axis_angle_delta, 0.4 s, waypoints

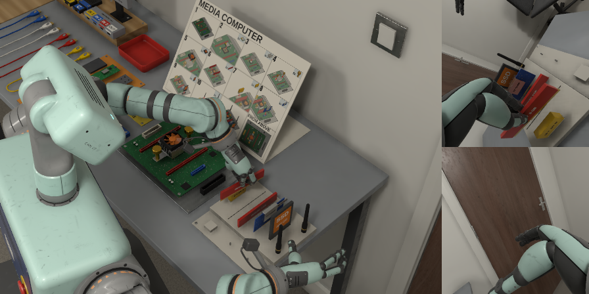R 440 -178 257, 72 60 -34, 67 -74 11, 81, tips 13 -10 103, 18 89 104, 3 90 105. L 478 161 93, 23 6 -97, -24 97 1, 3, tips 12 -29 105, 18 -43 106, 3 -46 106. Base. Camera -85 -733 1306, 34 61 -72, 88 -48 1

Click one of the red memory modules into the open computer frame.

right position: -0.1 0.1 0.0
left position: -3.0 8.7 0.8; rotation: 0.89 0.39 -0.22 0.8; gripper: 0.0; thumb: 0.2 -1.3 -0.4; index: 0.0 0.5 -0.3; middle: 0.0 0.2 -0.1
base: 0.0 0.0 0.0
